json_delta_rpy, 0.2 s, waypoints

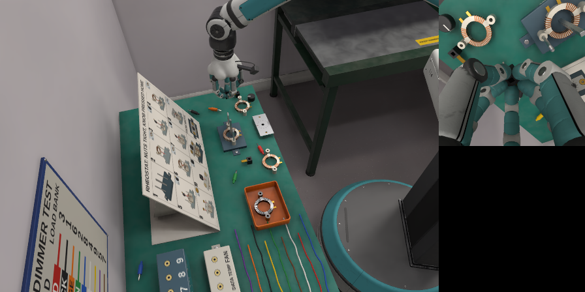R 725 -91 126, 0 0 -100, 93 36 0, 13, tips 0 -15 146, 14 -4 147, 9 12 147, -9 11 147, -13 -4 146. Camera 555 717 884, 16 -60 -78, -98 -17 -7

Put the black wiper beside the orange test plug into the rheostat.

{"arm": {"position": {"x": -12.8, "y": 47.0, "z": 0.4}, "rotation": {"roll": 0.3, "pitch": 0.3, "yaw": 0.4}, "grip": 0.00, "thumb": {"thumb_x": 0.0, "thumb_y": 8.2, "thumb_z": -4.6}, "index": {"index_x": -12.3, "index_y": 3.5, "index_z": -7.3}, "middle": {"middle_x": -7.6, "middle_y": -10.0, "middle_z": -7.3}, "ring": {"ring_x": 8.8, "ring_y": -11.2, "ring_z": -7.9}, "little": {"little_x": 11.6, "little_y": 3.4, "little_z": -7.0}}}
